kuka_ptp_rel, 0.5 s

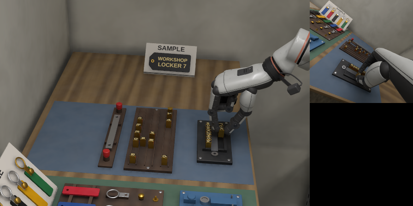R joints 45 -17 129 35 63 -104, 457 -170 52, 16 5 -99, 95 25 17, 1, tips 21 50 177, 23 80 178, 9 64 89, -15 61 79, -31 59 72. Torso joints 285. Base. Camera 170 947 799, 34 -79 -51, -91 -41 3

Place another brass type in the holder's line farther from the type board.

PTP_REL {A1 0.09, A2 0.36, A3 0.41, A4 0.69, A5 -0.78, A6 0.35}
GRIP(0.0)
